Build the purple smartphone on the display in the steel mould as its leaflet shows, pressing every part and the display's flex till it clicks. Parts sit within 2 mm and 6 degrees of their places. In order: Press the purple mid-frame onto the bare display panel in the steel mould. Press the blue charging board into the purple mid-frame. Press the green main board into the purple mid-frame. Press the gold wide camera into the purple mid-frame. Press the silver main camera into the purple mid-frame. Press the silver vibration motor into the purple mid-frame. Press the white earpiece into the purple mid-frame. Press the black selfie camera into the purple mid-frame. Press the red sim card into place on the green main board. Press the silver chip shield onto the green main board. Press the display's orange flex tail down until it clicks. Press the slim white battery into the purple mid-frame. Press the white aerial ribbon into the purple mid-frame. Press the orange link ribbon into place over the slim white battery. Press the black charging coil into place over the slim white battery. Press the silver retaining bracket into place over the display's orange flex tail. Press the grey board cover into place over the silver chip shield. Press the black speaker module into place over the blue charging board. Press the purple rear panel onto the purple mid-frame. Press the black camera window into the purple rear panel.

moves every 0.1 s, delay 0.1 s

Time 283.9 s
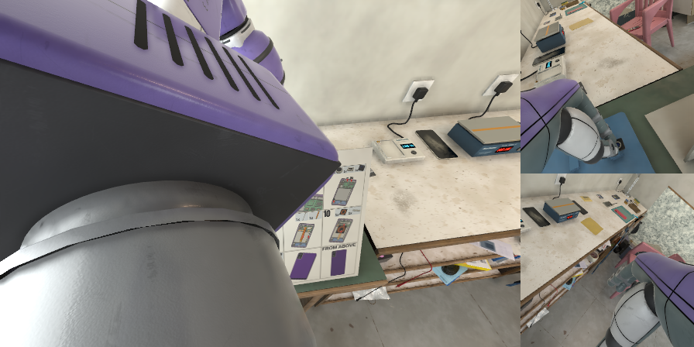C550 R573533255500600500594500534096t515488623i521606624m504606625r487607622e588506185 L536619347503597475401500487000t515460625i517448626m506456569r490459561e477508351 E570550

L465496492
L459499490e488489494
L459500491e492489494
L460500491
L460500490
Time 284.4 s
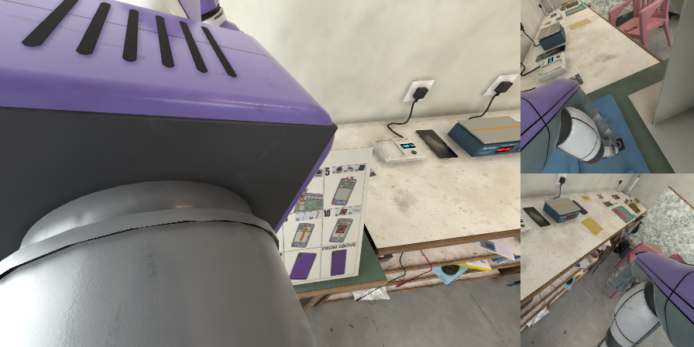C550 R573533254500600500594500534096t515488623i521606624m504606625r487607622e588506185 L517616343504597475401500487000t515460625i517448626m506456569r490459561e469501348 E570550

L458500491
L458501491499501500500
L460501491
L460500491
L459500491
